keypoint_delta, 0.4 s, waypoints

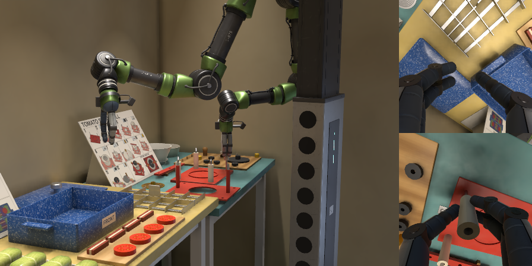R 114 443 2223, 2 100 -1, 10 -2 -100, 11, tips 0 -14 145, 12 15 146, -12 13 146. L -283 282 1648, 0 100 0, 36 0 -93, 27, tips 0 23 145, 12 -21 147, -12 -21 147. Base. Camera 536, 0 16 99, 100 0 0

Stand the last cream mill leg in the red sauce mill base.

R500545500501500488499500510t500506498i500494498m500496498 Lt500500501i500500500m500500500 B500500500
